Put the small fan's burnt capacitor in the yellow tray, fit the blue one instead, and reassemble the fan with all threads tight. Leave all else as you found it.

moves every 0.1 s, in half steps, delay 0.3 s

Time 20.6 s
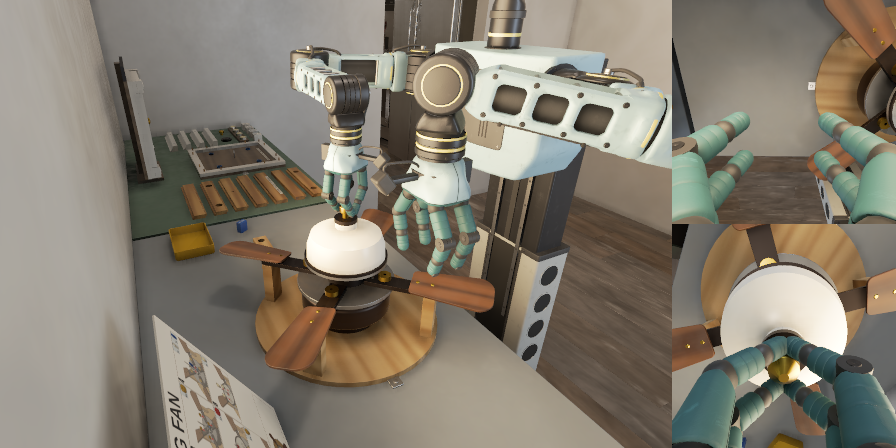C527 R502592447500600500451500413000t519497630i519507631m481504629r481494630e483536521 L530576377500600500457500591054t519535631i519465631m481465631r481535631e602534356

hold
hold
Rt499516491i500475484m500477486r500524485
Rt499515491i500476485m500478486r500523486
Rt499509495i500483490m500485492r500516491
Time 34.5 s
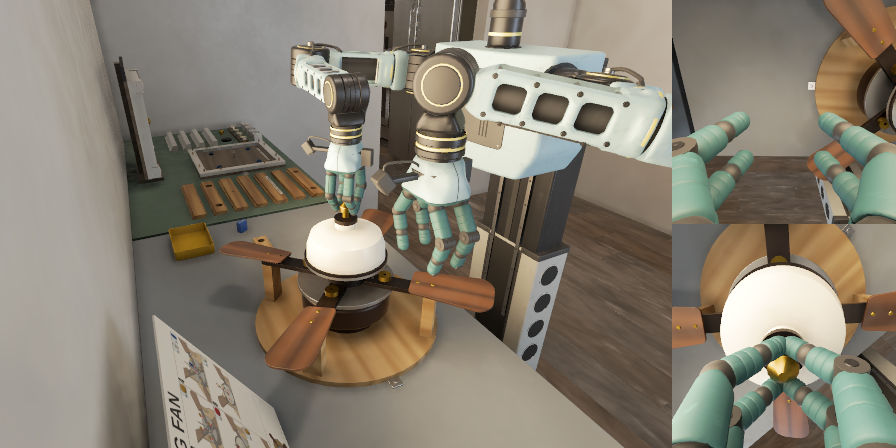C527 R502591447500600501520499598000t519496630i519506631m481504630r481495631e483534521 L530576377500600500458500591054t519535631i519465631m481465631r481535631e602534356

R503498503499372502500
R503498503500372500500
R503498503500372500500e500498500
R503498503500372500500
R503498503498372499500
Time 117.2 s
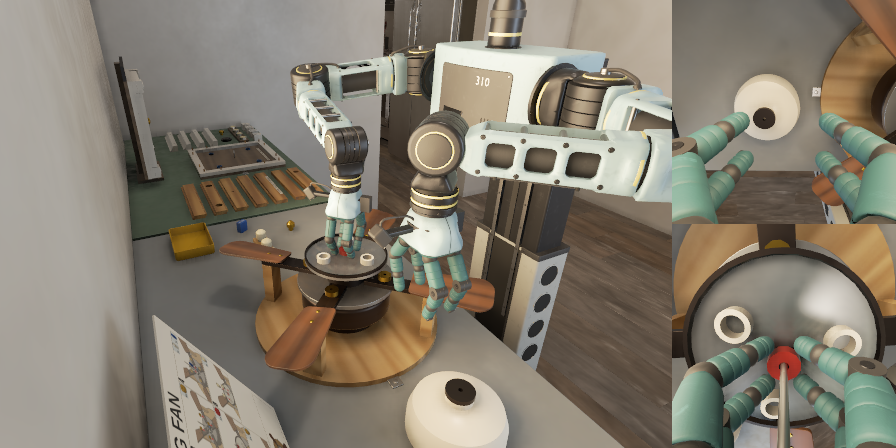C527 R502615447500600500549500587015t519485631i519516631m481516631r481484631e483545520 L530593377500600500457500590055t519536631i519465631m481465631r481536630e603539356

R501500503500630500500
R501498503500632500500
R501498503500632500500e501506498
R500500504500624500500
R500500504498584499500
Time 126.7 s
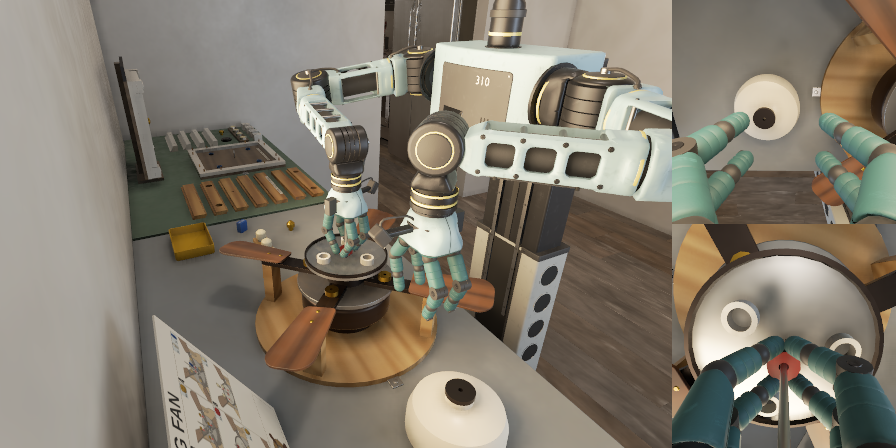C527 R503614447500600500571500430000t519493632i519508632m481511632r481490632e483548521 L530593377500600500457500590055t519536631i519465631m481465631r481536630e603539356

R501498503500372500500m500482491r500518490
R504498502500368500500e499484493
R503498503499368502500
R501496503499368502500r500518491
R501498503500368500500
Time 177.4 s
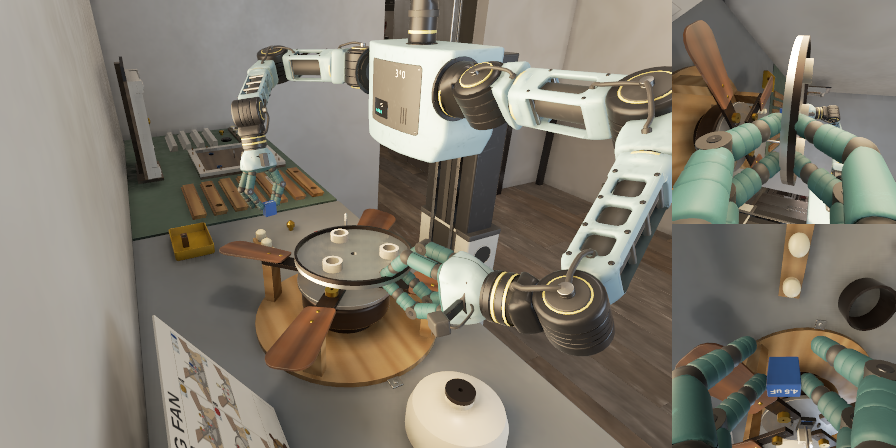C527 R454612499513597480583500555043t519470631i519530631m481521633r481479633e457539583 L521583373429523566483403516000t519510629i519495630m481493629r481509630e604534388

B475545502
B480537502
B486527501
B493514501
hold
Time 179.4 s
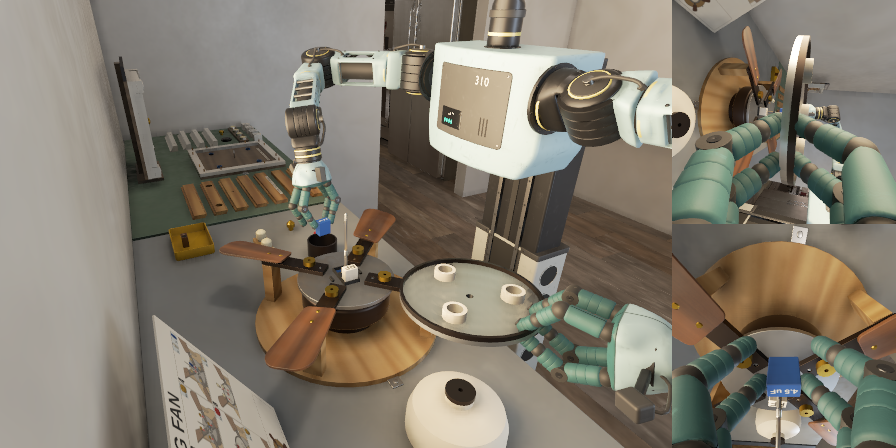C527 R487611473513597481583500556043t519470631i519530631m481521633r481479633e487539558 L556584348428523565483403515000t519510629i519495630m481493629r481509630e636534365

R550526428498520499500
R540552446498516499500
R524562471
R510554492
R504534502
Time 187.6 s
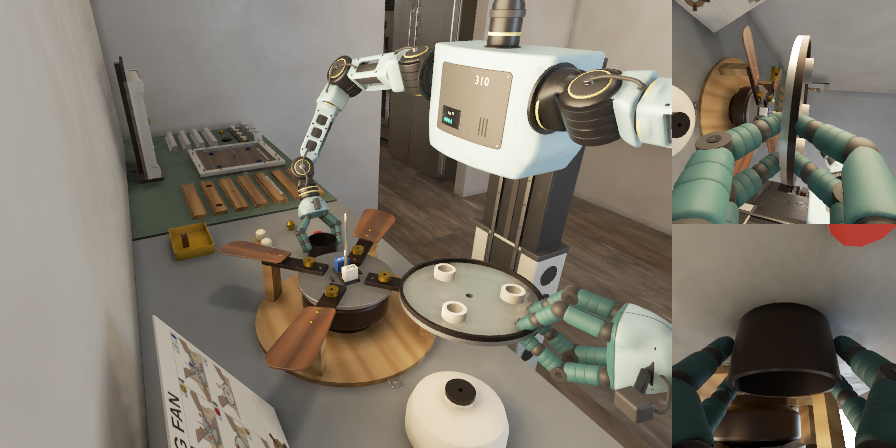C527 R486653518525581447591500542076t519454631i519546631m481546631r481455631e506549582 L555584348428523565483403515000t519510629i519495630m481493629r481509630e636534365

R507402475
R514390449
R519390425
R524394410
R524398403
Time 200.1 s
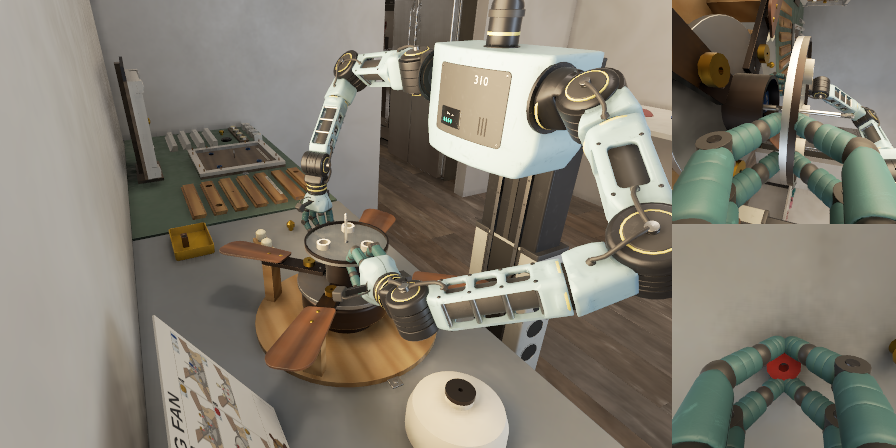C527 R483657543500600500418500557000t520496630i519505630m481502630r481496631e511545587 L509614428469521593491402519000t519510629i519494630m481493629r481509629e594569364

R502480496
R503476495500498500500
R503470493500496500500
R504466491500494500500t498509495
R505462485500490500500
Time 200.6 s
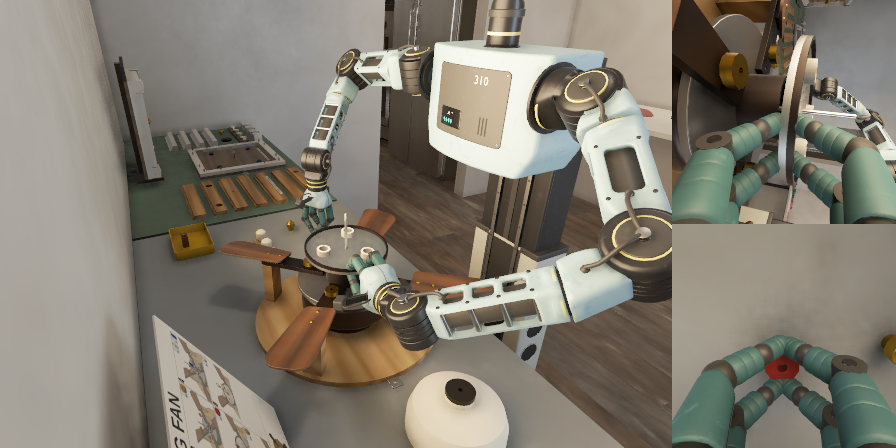C527 R483653542500600500418500557000t520497629i519504630m481502630r481496631e512545588 L509617428468521593491402519000t519510629i519494630m481493629r481509629e593570364

R507462481500486500500
R509462471500480500500 Lr500461467
R511462461500476500500
R512462455500472500500
R512458450500468500500
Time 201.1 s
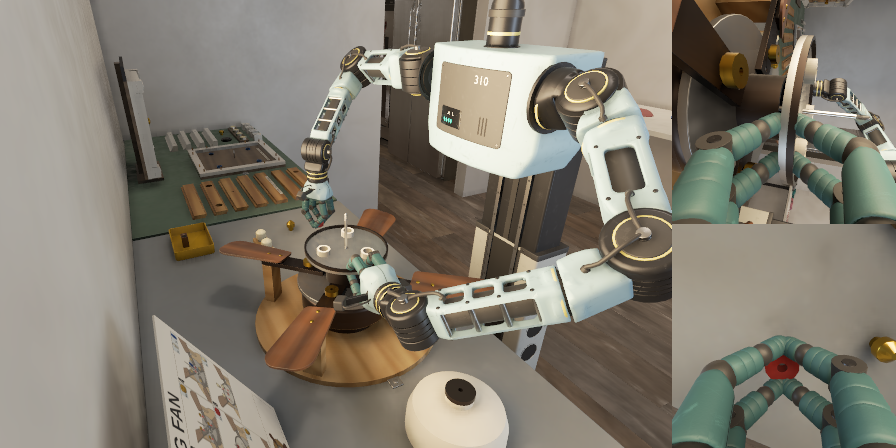C527 R483645539500600500414500550000t520497629i519504630m481502630r481496631e516543590 L509617428468521593491402519000t519510629i519494630m481493629r481509629e593570364

R516446431500456500500
R520432408500442500500 L502496501
R525422393500432500500
R526420386500426500500
R527418385501426498500
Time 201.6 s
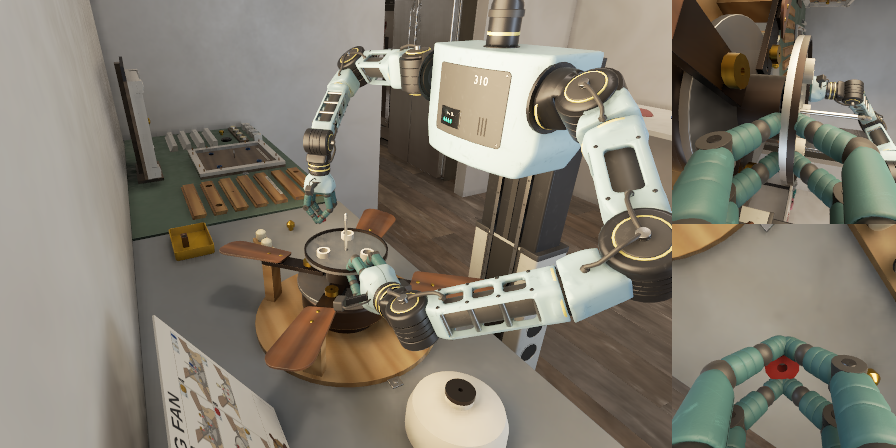C527 R486635527500600500403500525000t520497629i519504630m481502630r481496631e513543589 L509617428468521592491402519000t519510629i519494630m481493629r481509629e593570364

R526418386501426498500
R526418386500428500500
R526418386500428500500e429474401
R528418387500428500500e437468392 Le497500501
R528420387498428499500e448464388
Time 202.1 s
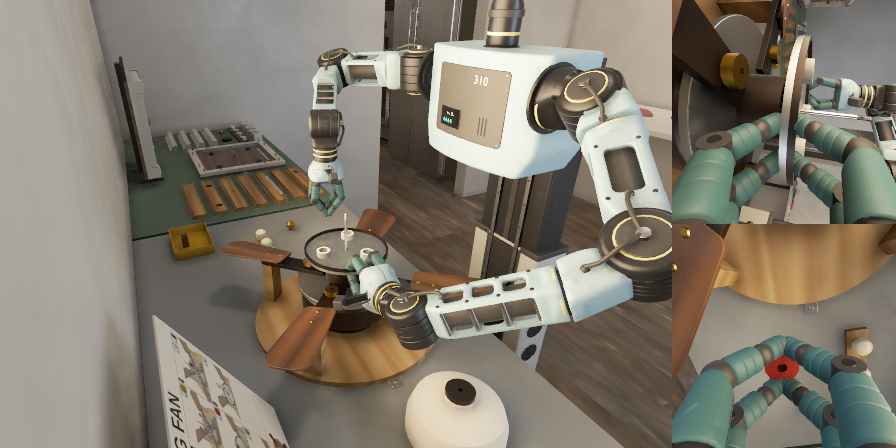C527 R491617501500600501405500468000t520497629i519504630m481502630r481496631e498542576 L509617428469522592491402520000t519510629i519494630m481493629r481509629e593570364

R527420389499428497500
R525418388499428497500
R525418388498428499500
R528422387498428499500
R527436389498428499500
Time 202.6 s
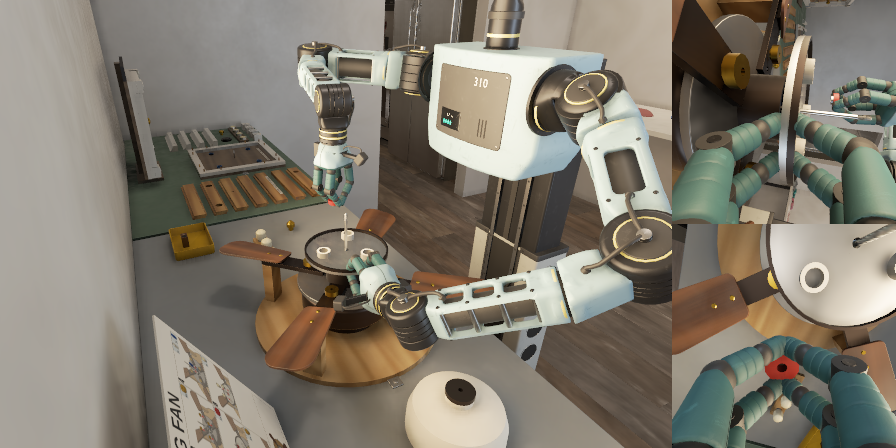C527 R497596472500600501443501418000t520497629i519504630m481501630r481496631e483534546 L509617428469522592491402520000t519510629i519494630m481493629r481509629e593570364

R525456397498432499500
R517498429497452501500
R509532467
R503536495
hold
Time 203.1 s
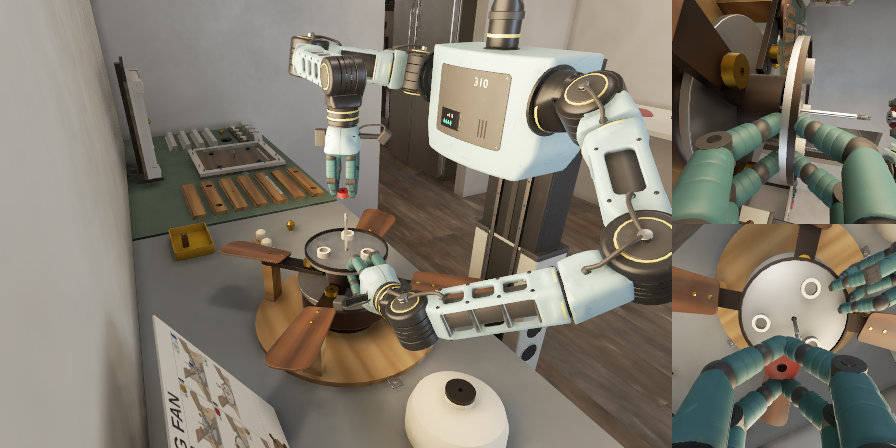C527 R502584448500600501493501400000t520497629i519504630m481501630r481495631e482529521 L509617427469521592491402519000t519510629i519494630m481493629r481509629e593570364

hold
hold
R501500503500500500500
hold
hold
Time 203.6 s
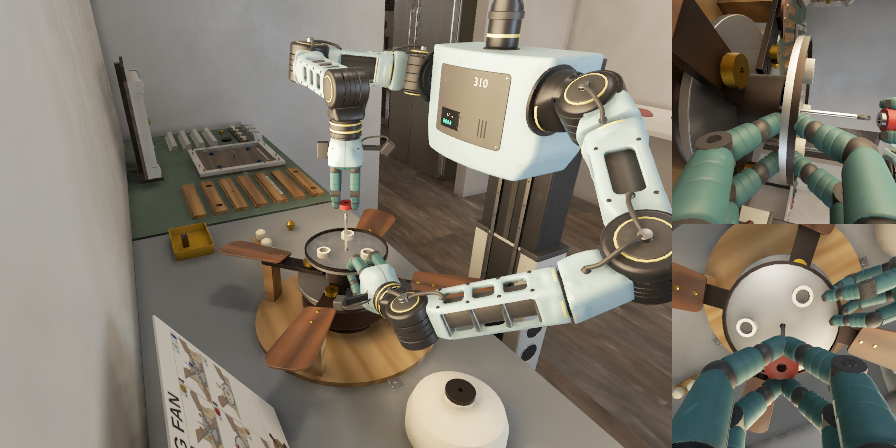C527 R502589447500600500495500400000t520497629i519504630m481501630r481495632e482531520 L509617428469522592491402520000t519510629i519494630m481493629r481509629e594570364

Lt500476486i500536472m500535472
hold
R500500504 L500498504
hold
hold
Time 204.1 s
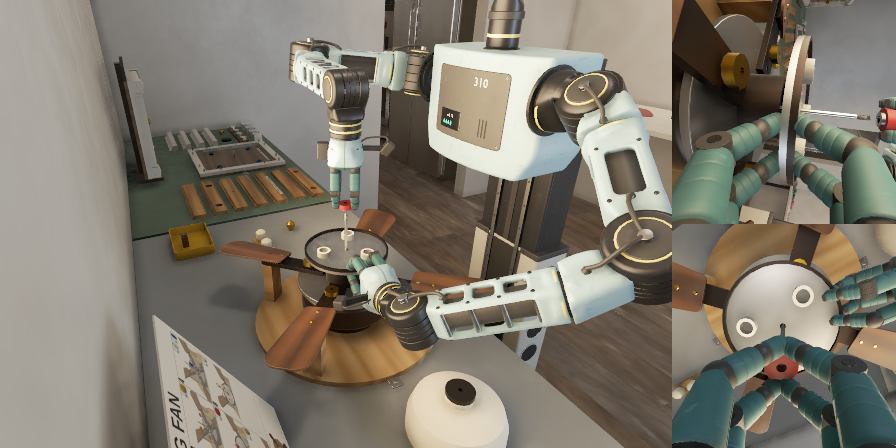C527 R502589447500600500495500400000t520497629i519504630m481501630r481494632e482531520 L509617428469521592491402520000t519510629i519494630m481493629r481509629e594570364

hold
R501498503 L502504501
L502508501
L500510500
L500508500
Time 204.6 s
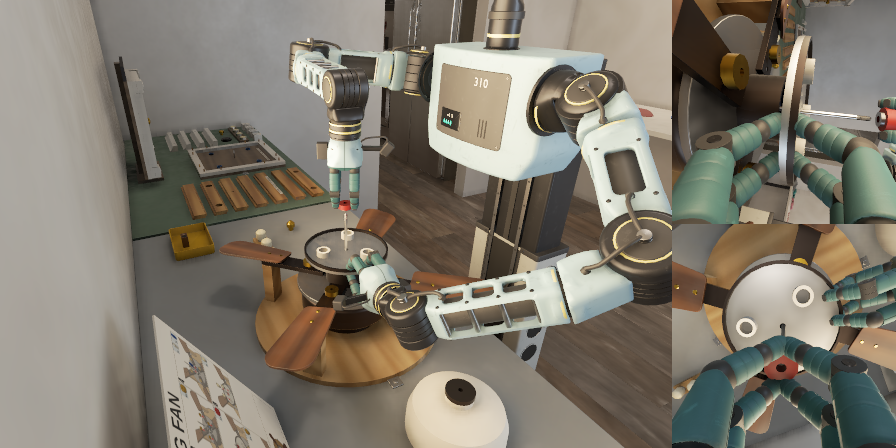C527 R502589447500600500495500400000t520497629i519504630m481500630r481494632e482532521 L509617428469521592491402520000t519510629i519494630m481493629r481509629e593571364

L502506501
hold
L505500504
L502500505
hold
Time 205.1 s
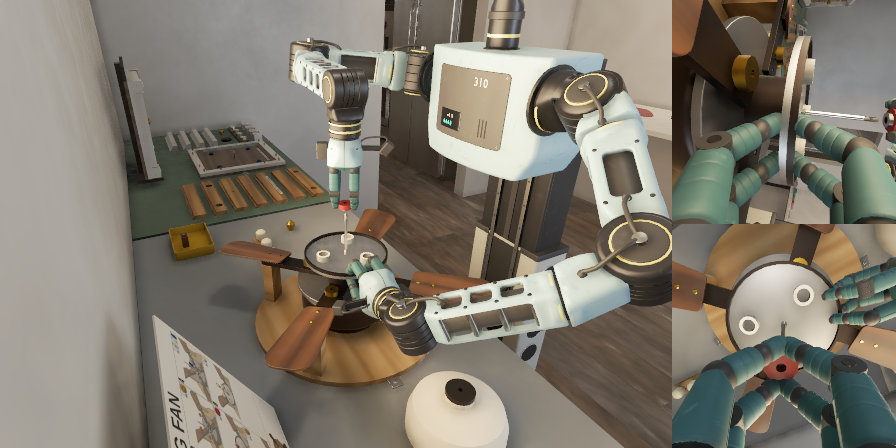C527 R502589447500600500495500400000t520497629i519504630m481500629r481494632e482531521 L509620427469521593491402519000t519510629i519494630m481493629r481509629e593572365

L498500504
L499500502
L500500500
L502500501
L504500502
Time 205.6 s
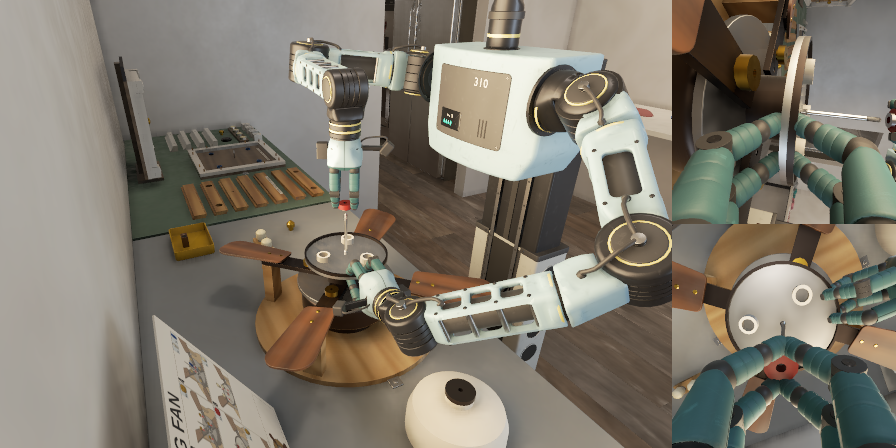C527 R502589447500600500495500400000t520497629i519504631m481500629r481494632e482531521 L509620428469521592491402519000t519510629i519494630m481493629r481509629e593572365

hold
L503500503
hold
hold
hold
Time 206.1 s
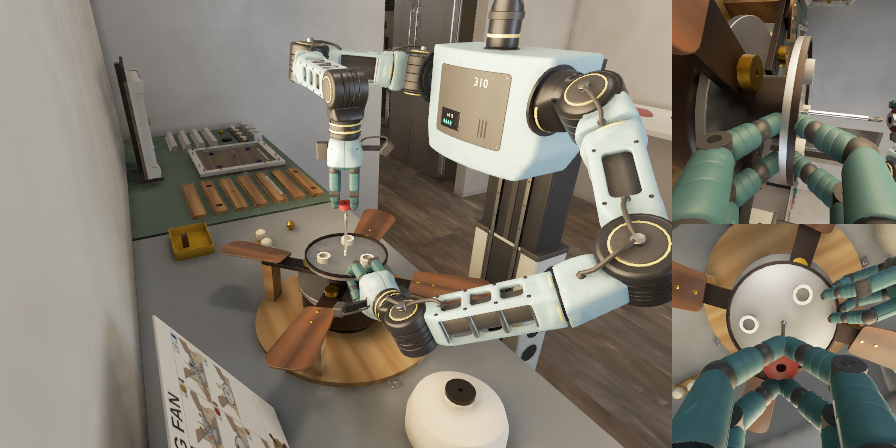C527 R502589447500600500495500400000t520497629i519504631m481500629r481494632e482531521 L509621427469521592491402520000t519510629i519494630m481493629r481509629e593572365

R502504501 L501500503500500500500t500487494i500520488m500520488r500478487
R503510499 Lt500499500i500499500m500501500r500501500
R502512501 Lt500502500i500498500m500498500r500502500
R502512501 Lt500504500i500496500m500496500r500504500
R501510503 Lt500511500i500485500m500488500r500510500
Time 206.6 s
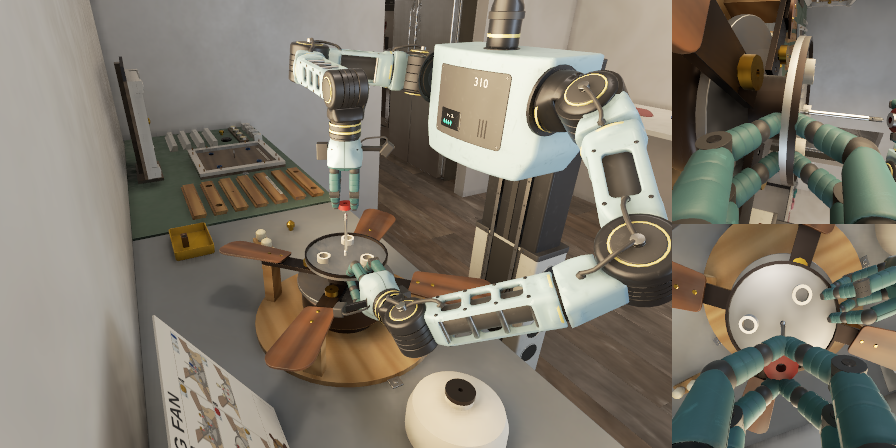C527 R502589447500600500495500400000t520497629i519504631m481500629r481493632e482532521 L509621428469521592491402519000t519510629i519494630m481493629r481509630e593572365

R501510503 Lt500526500i500471500m500474501r500525500
Lt500521501i500476501m500477502r500522501
Lt500512500r500515500
R503500503 Lt500502500r500506500
Lt500500501
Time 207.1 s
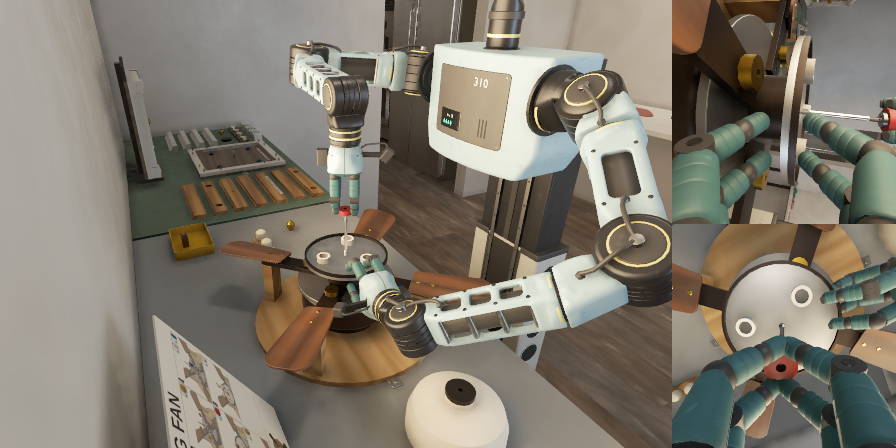C527 R502592446500600500495500400000t520497629i519504631m481500629r481493632e482533520 L509621428469521593491402519046t519533630i519471631m481472631r481529631e592572365

hold
R501504503e500494500 L503498499
R501524503 L507494485
R501546503 L512490468
R502564501 L520488452496500498500
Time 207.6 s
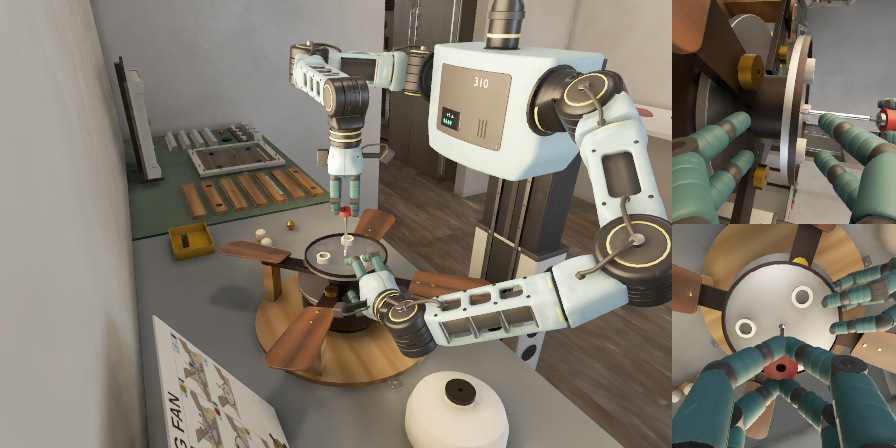C527 R502592446500600500495500400000t520497629i519504631m481500629r481493632e482533520 L509621428469521593491402519054t519535631i519465631m481466631r481535631e593572365

R501572503 L526488444493500497500
R501570503 L531492442484500492500
R501560503 L537496444475500488500
R501544503 L539500449466500487500
R503530503 L540502452463500485500e531446481
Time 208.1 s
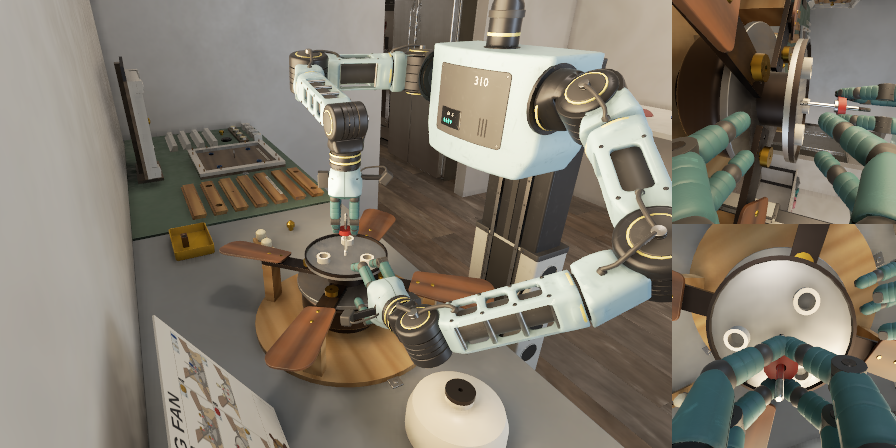C527 R502605446500600501495501400000t520497629i519504631m481500629r481493632e482537519 L513619418469525592489403522054t519535631i519465631m481466631r481535631e596569363

R503520503 L541504455461500484500
R500516504499506502500 L540504457459500483500
R502510505500546500500 L539504458459500483500
R501504507500590500500 L539504458459500483500
R501500507498620499500 L538506460459498483500
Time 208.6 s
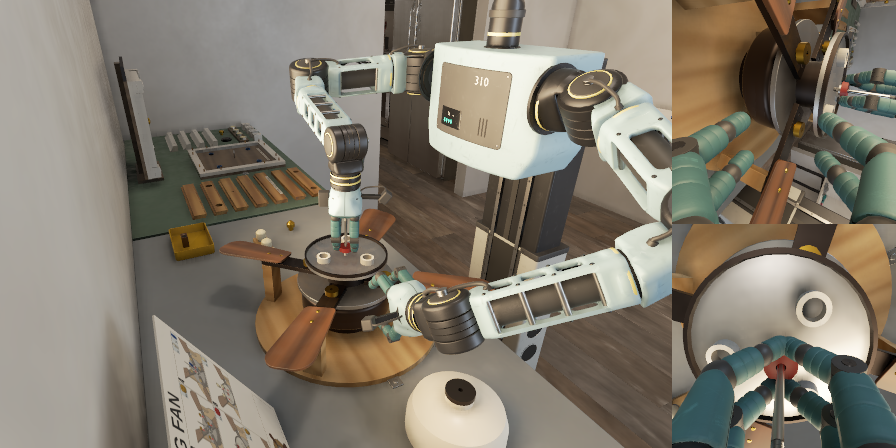C527 R502614446500600500495500400000t520497629i519504631m481500629r481493632e482542518 L522620406472552581479414547054t519535631i519465631m481466631r481535631e604558359

R502500505497630501500 L538506460459498483500
R504500506499632502500 L540506461459498483500
R504502506500632500500 L540506461459498483500
R505502504498632499500 L539506458458498485500
R503500503498632499500 L538506460458498485500
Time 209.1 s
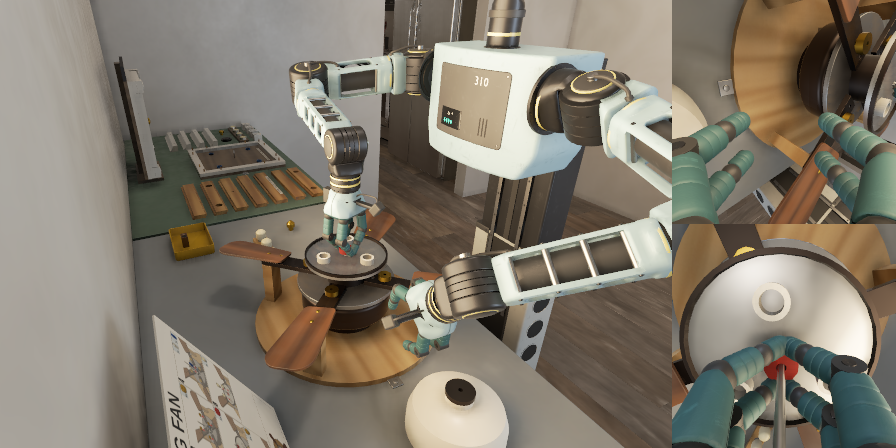C527 R502615447499600500421499439000t520497629i519504631m481500629r481494632e482544519 L531623394481580557467440573054t519535631i519465631m481465631r481535631e612549358

R504500502498632499500e501504498 L538506460459498483500
R504500502500632500500 L538506460459498483500
R504500502500632500500 L539508458461498484500
R502500501500632500500 L538508460460498486500
R502502501500632500500 L537508462462498487500
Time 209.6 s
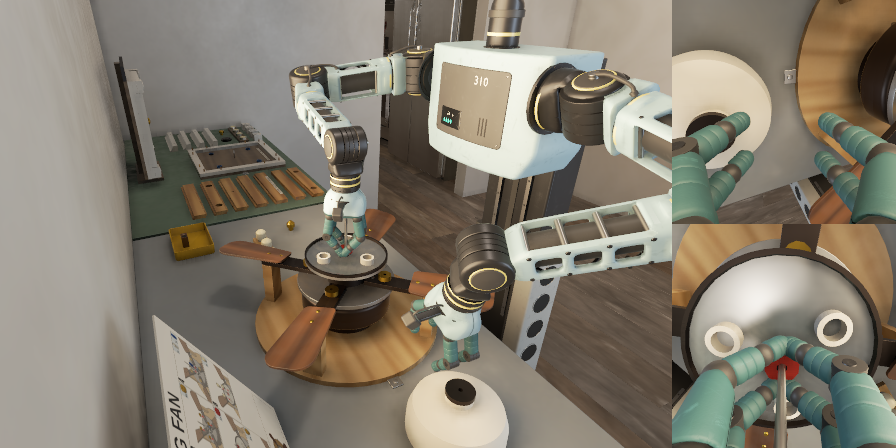C527 R502615447500600500407500538000t520498629i519504631m481500629r481494632e482546520 L540625384490595528460470587054t519535631i519465631m481465631r481535631e617545358

R502500501499634502500 L532506468466498487500
R500500500499634502500 L520504481477500492500
R500502500499632502500 L509502491489500495500
R500502500497632501500
R500500500497632501500
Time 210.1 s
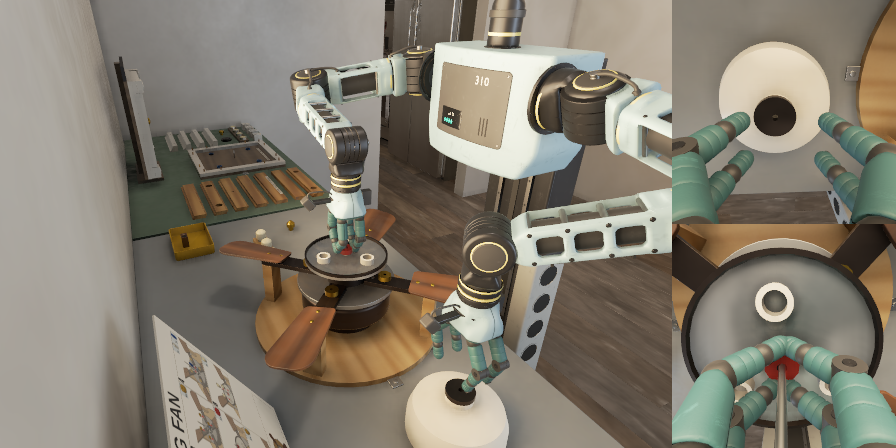C527 R502615447500600500476499597000t520498629i519504631m481500629r481494632e483548520 L548626375499600503457497590054t519535631i519465631m481465631r481535631e618545358

R498500499500632500500
R498502499500632500500
R497502501500632500500
R497500501500634500500
R497500501500634500500
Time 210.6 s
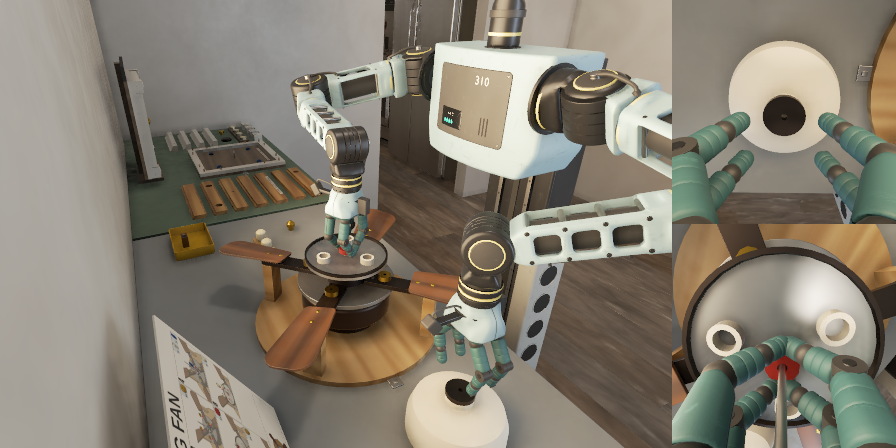C527 R503615447500600500571500570000t520498629i519505631m481501629r481495632e483551521 L548627374500600500457500590054t519535631i519465631m481465631r481535631e618545358

R497502503500632500500e502508501
R498502504499632502500
R498502504500624500500
R498500504500586500500
R497500505500542500500
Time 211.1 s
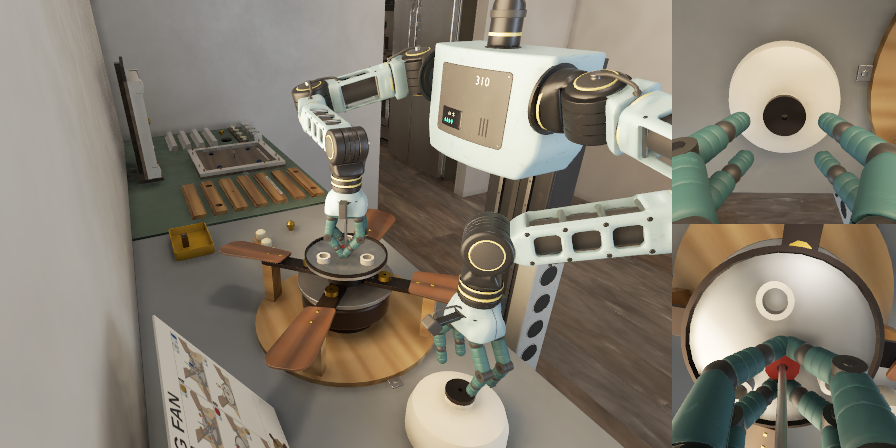C527 R503615447500600500593500463000t520498629i519505631m481501629r481495632e484555521 L548627374500600500457500590054t519535631i519465631m481465631r481535631e618545358

R498500504500514500500
hold
hold
hold
hold
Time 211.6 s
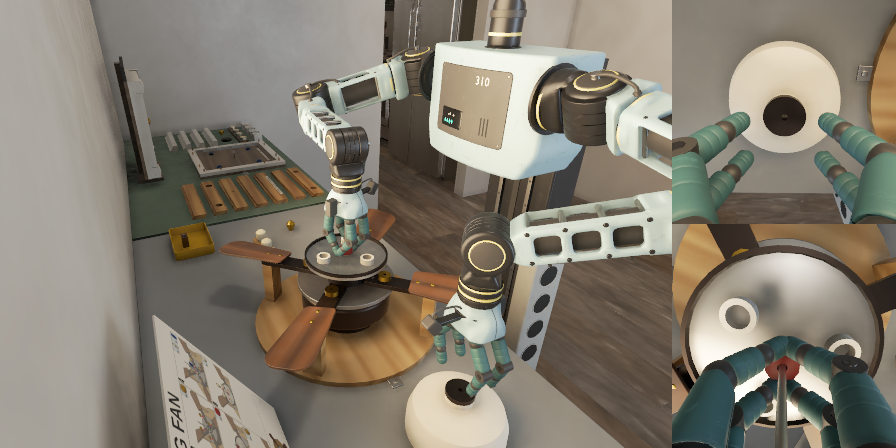C527 R503615447500600500572500431000t520498629i519505631m481500629r481494632e484556521 L548627374500600500457500590054t519535631i519465631m481465631r481535631e618545358

hold
L498500504
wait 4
Rt499503498i500488493m500492495r500514492
Rt499493501i500501498m500505500r500501497
R499500506500492500500t499487503i500510500m500514502r500491499
R499500506500454500500t499486503i500512501m500516502r500489500
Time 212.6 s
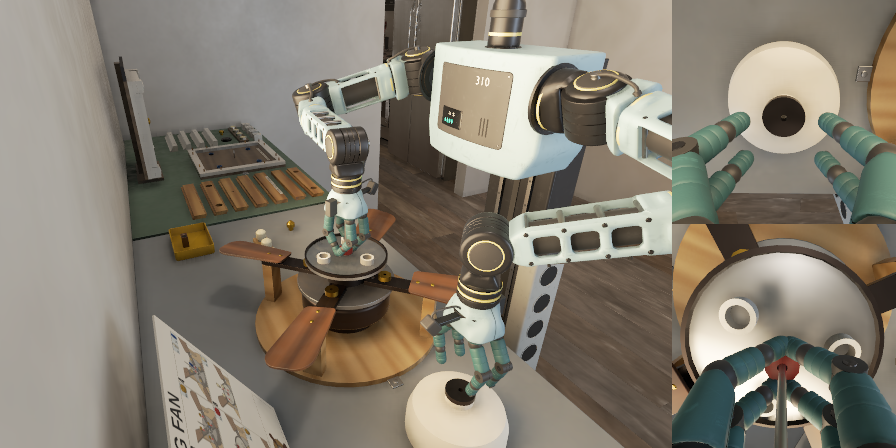C527 R503615447500600500572500431000t520498628i519505631m481500629r481494632e484556521 L548627374500600500457500590054t519535631i519465631m481465631r481535631e618545358

R500500504500410500500t499488502i500511501m500516502r500488500
R502500501500380500500t499495501i500509501m500513502r500494501
R502498501500372500500t499499500i500502500m500507501r500498500
R503500503500370500500t500501500i500499500m500500501r500501500
R501500503500370500500t500502500m500497500
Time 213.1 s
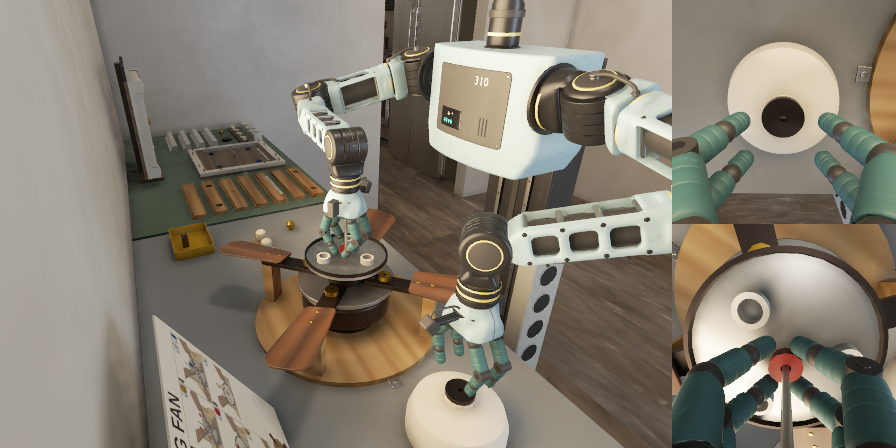C527 R502615447500600500592500461016t519483631i519516631m481515631r481484631e484555521 L548627374500600500457500590054t519535631i519465631m481465631r481535631e618545358

R501500503500368500500m500496500r500501500
R501500503500368500500
R501498503500370500500
R501500503500370500500
R501500503500370500500
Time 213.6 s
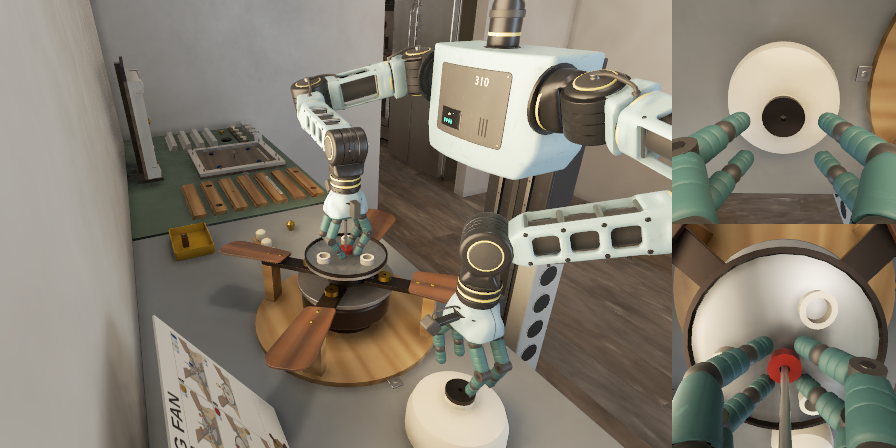C527 R502615447500600500586500550016t519484631i519516631m481517631r481484631e483552521 L548627374500600500457500590054t519535631i519465631m481465631r481535631e618545358

R501500503500370500500
R501498503500370500500
R501500503500368500500
R501500503498368499500
R500500504498370499500
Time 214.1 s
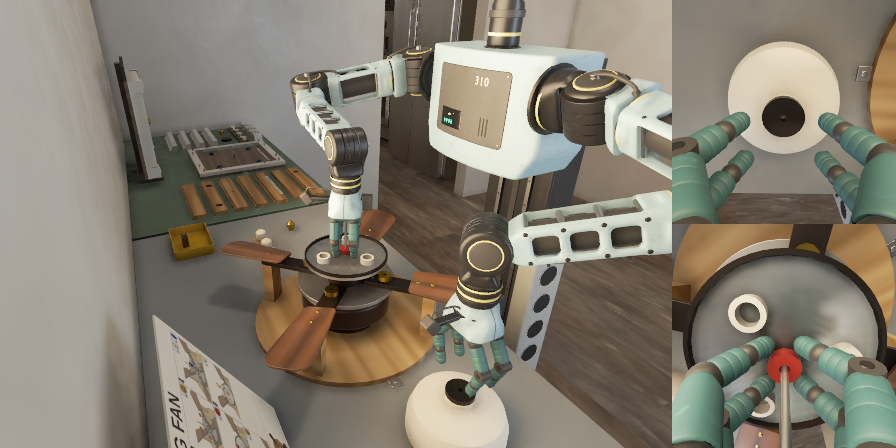C527 R502615447500600501501499600015t519485631i519516631m481516631r481484631e483550520 L548627374500600500457500590054t519535631i519465631m481465631r481535631e618545358

R500500504500370500500e498484499
R501500503500370500500 L501498503
R501498503500370500500
R501500503500370500500
R501500503500368500500
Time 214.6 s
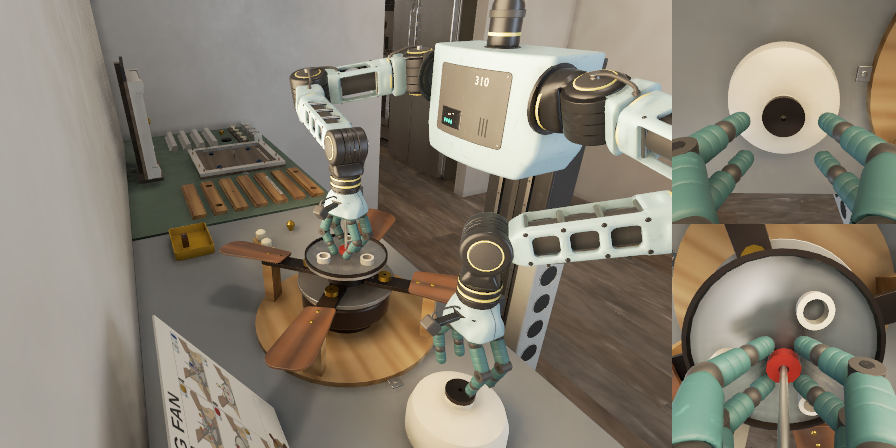C527 R502615447500600500414500551015t519485631i519516631m481516631r481484631e482547520 L548627374500600500457500590054t519535631i519465631m481465631r481535631e618545358

R501500503500368500500
R501498503500370500500
R501500503500370500500
R501500503501370498500
R501500503501376498500
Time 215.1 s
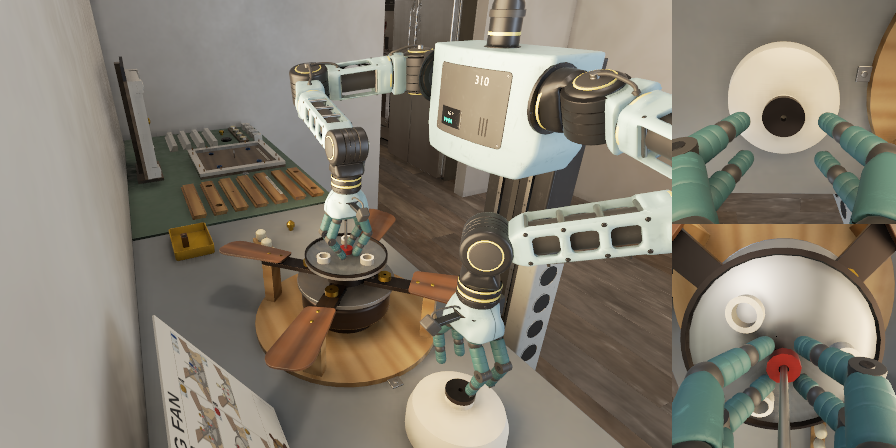C527 R502615447499600500418500443015t519485631i519516631m481516631r481484631e482544519 L548627374500600500457500590054t519535631i519465631m481465631r481535631e618545358

R501500503500416500500
R501500503500458500500
hold
hold
hold
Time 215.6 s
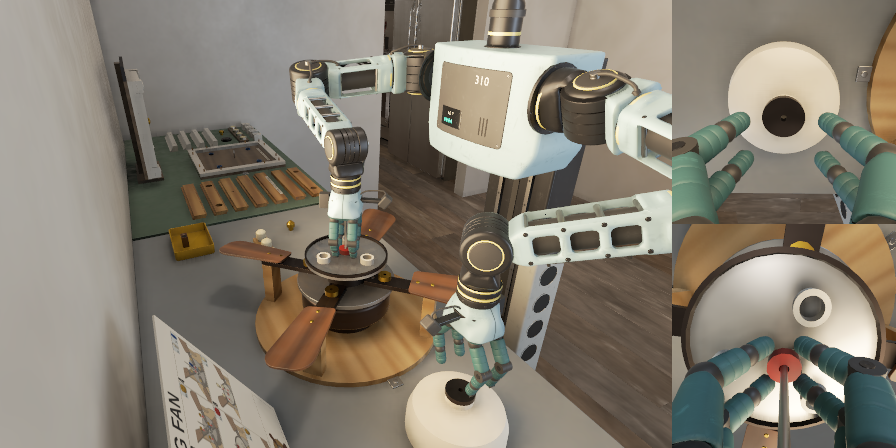C527 R502615447500600500491500400015t519485631i519516631m481516631r481484631e482543519 L548627374500600500457500590054t519535631i519465631m481465631r481535631e618545358

Rt500506500i500495500m500494500r500505500
hold
Rt500506500i500495500m500494500
Rt500506500i500495500m500494500r500505500
Rt500506500i500495500m500494500r500505500
R499498502500508500500i500495500
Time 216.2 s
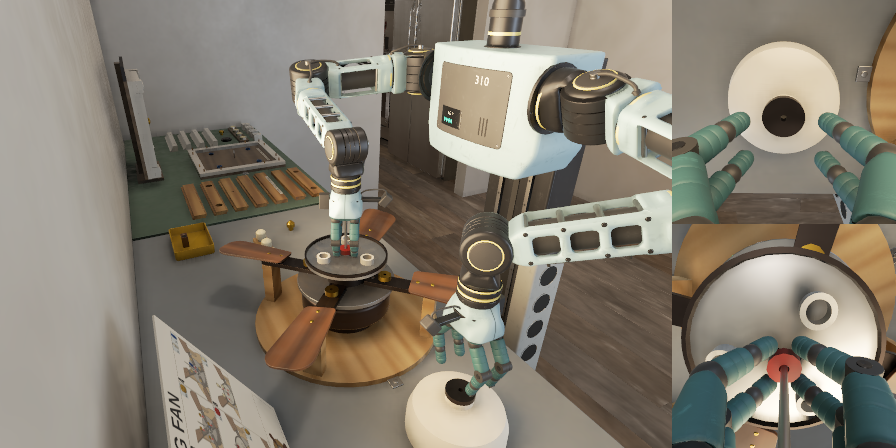C527 R502615447500600500494500400008t519489631i519513631m481512631r481487631e482543519 L548627374500600500457500590054t519535631i519465631m481465631r481535631e618545358

R499498502500546500500t500503499i500495500m500495499r500505500
R501498503499590502500t500506498i500494498m500493497r500505498
R501500503499620502500t500510495i500488494m500486493r500511494
R501500503497630501500t500513493i500483491m500481490r500516491e501504498
R501500503498632499500t500514493i500482490m500480489r500518491
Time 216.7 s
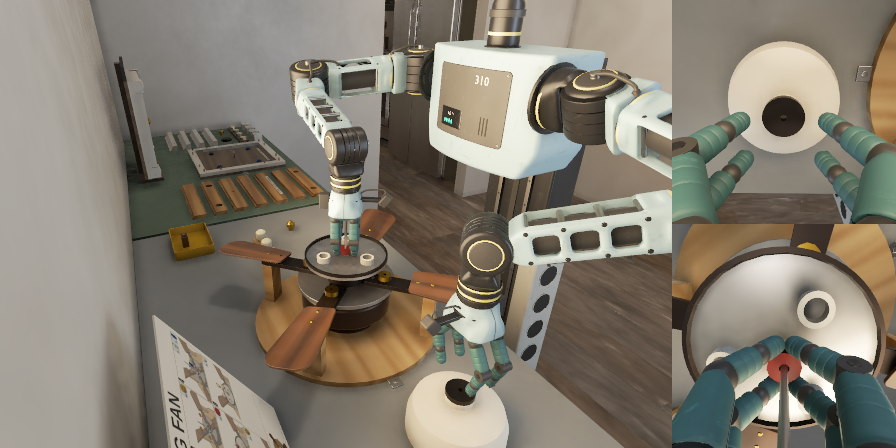C527 R502615447500600501484501401000t519493632i519508632m481508632r481492631e482543519 L548627374500600500457500590054t519535631i519465631m481465631r481535631e618545358

R501498503498632499500t499514492i500481489m500481489r500517491
R501498503500632500500t499512494
R501498503500632500500
R501498503500632500500
R501498503497632501500
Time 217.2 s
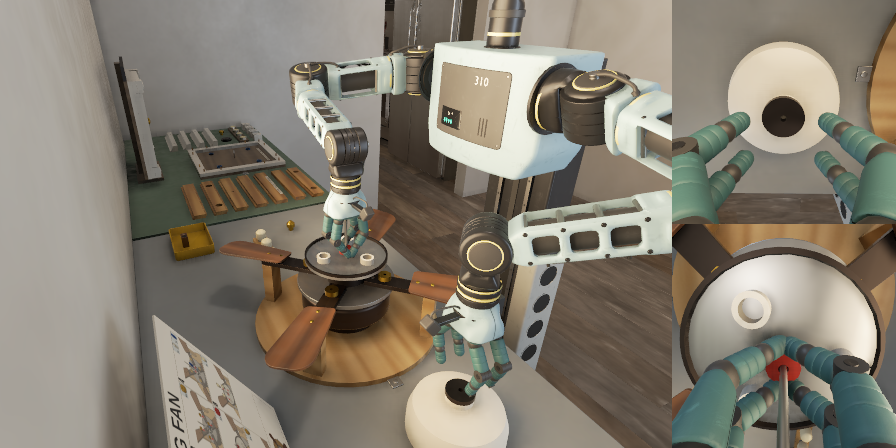C527 R502615447500600500405500469000t520497630i519505630m481503630r481496629e482545519 L548627374500600500457500590054t519535631i519465631m481465631r481535631e618545358

R502498501499632502500
R502498501500630500500i500483491
R502498501500630500500
R499498502500632500500e500508504
R499498502499632502500
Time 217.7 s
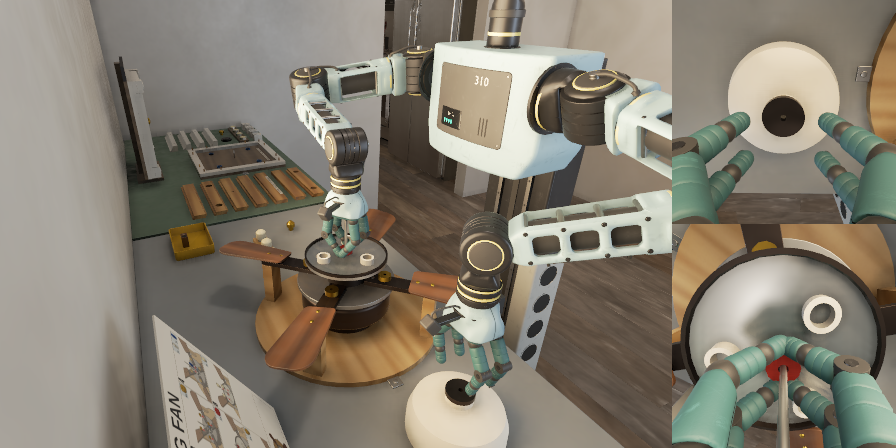C527 R502615447500600500419500559000t520497630i519505630m481503630r481496629e482547520 L548627374500600500457500590054t519535631i519465631m481465631r481535631e618545358

R499498502499632502500
R499498502500632500500m500483490
R499498502500632500500r500515492
R499498502500632500500
R499498502499632502500
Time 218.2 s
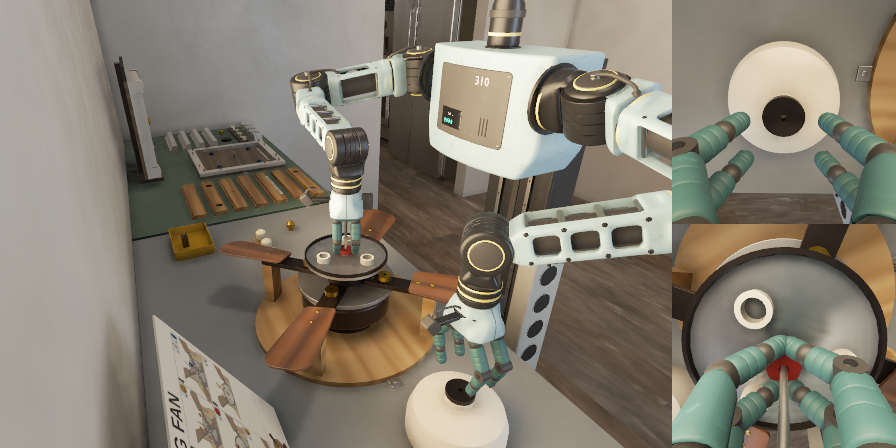C527 R502615447500600500510500600000t520498630i519505631m481503630r481496629e483550520 L548627374500600500457500590054t519535631i519465631m481465631r481535631e618545358

R499498502500632500500t499510495i500484491m500483491r500514493e502508501
R501498503500630500500
R501498503500630500500
R501498503500632500500t498508496i500486493m500486493r500511494
R501498503500632500500t498507496i500487493m500487493
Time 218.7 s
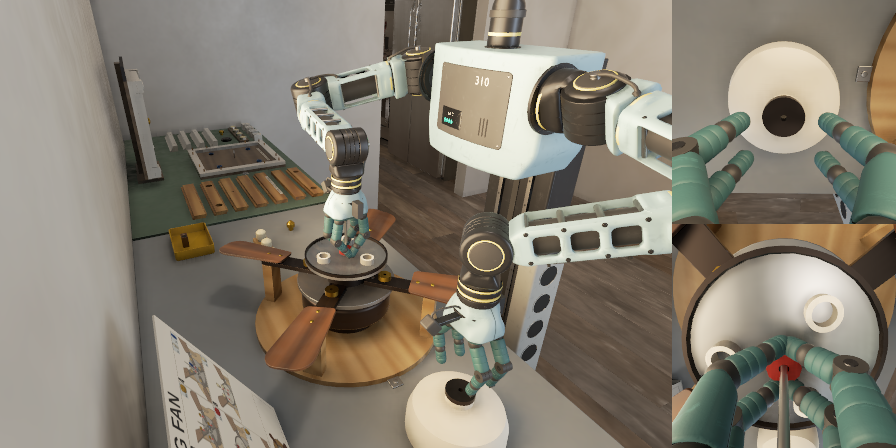C527 R502615447500600500595500532000t520498630i519505631m481503630r481497630e483553521 L548627374500600500457500590054t519535631i519465631m481465631r481535631e618545358

R501498503500624500500r500510494
R501498503500584500500r500511494
R501498503499542502500t499509495i500485492m500485491r500513493
Ri500484491m500483490r500515492
R501498503500502500500t499507497i500489494m500488494r500510495
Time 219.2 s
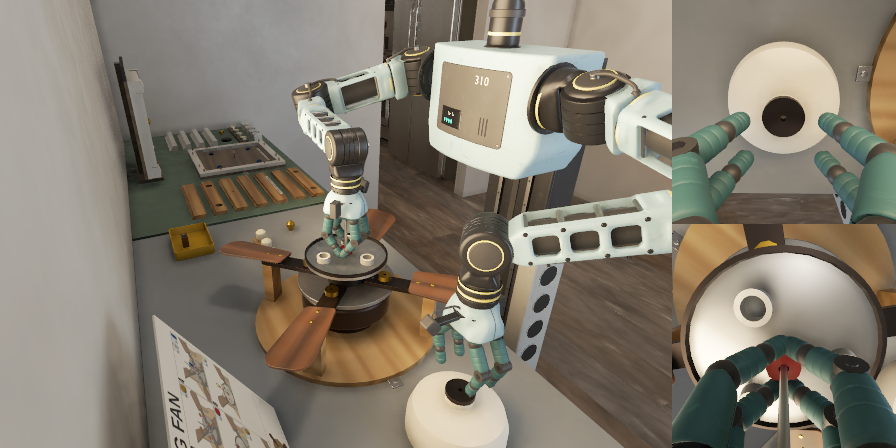C527 R502615447500600500582500443000t520498630i519505631m481503631r481496630e484556521 L548627374500600500457500590054t519535631i519465631m481465631r481535631e618545358

Ri500488494
hold
Rt499502498i500493496m500494496r500505497
Rt499493500i500503499m500504499r500496500
Rt499487501i500510501m500511500r500490501
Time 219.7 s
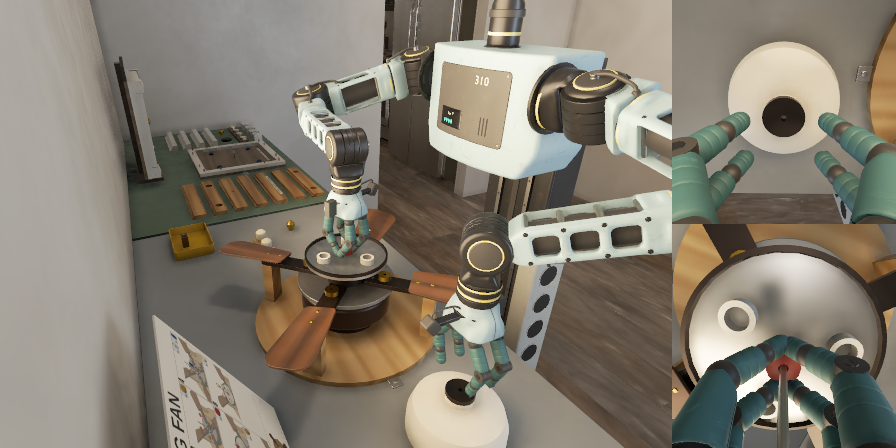C527 R502615447500600500571500429000t520498630i519505630m481503631r481496630e484557521 L548627374500600500457500590054t519535631i519465631m481465631r481535631e618545358

R500498504500492500500t499487501i500511501m500512501r500489501
R500500504500454500500t499489501i500510501m500512501r500489501
R501500503500410500500t499496500m500506500r500494500
R501500503500380500500t499500500i500501500m500502500r500499500
R501500503500372500500m500499500
R501500503500370500500
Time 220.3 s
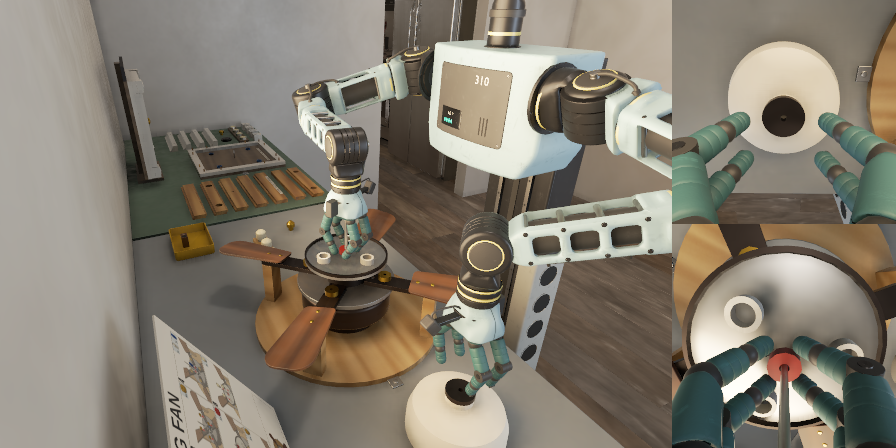C527 R502615447500600500586500450018t519483631i519517631m481517631r481483631e484556521 L548627374500600500457500590054t519535631i519465631m481465631r481535631e618545358

R501500503500368500500
R501500503500368500500
R501500503500368500500
R501500503500370500500
R501500503500370500500
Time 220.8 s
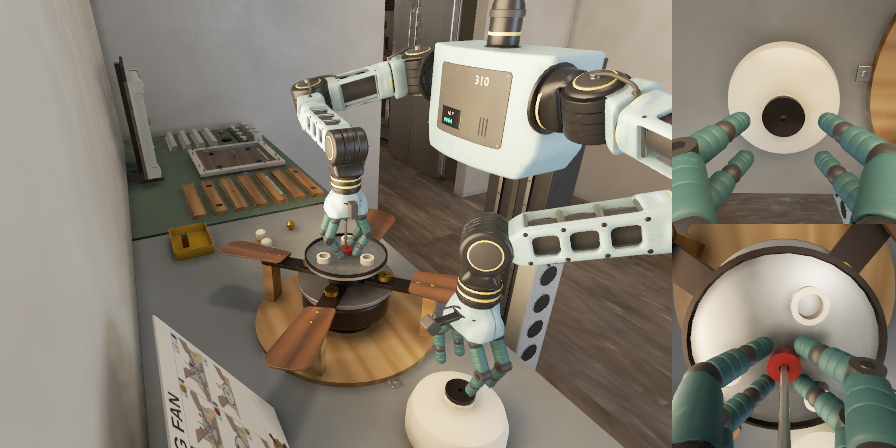C527 R502615447500600500592500539016t518484631i519516631m481516631r481484631e483553521 L548627374500600500457500590054t519535631i519465631m481465631r481535631e618545358

R501500503500368500500e496480498
R501500503500368500500
R501500503500368500500
R501500503500370500500
R501500503500370500500
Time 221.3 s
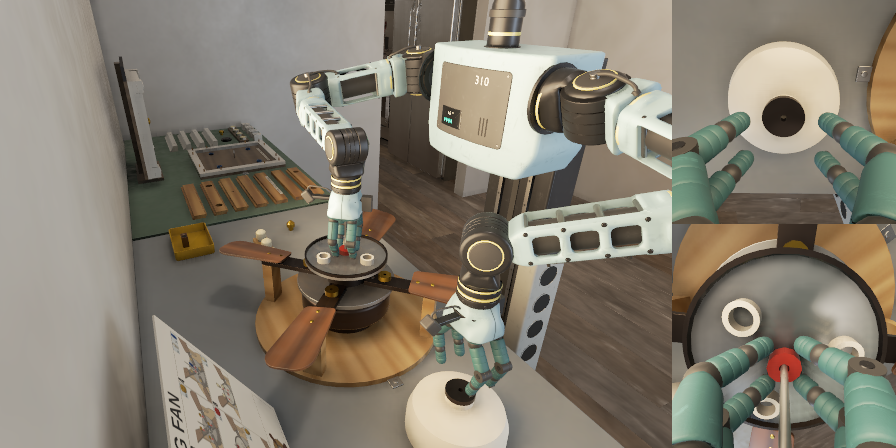C527 R502615447500600500502500600016t518484631i519516631m481516631r481484631e483549520 L548627374500600500457500590054t519535631i519465631m481465631r481535631e618545358

R501500503500370500500
R501500503498368499500
R501500503500368500500
R500500504500368500500
R501500503500370500500
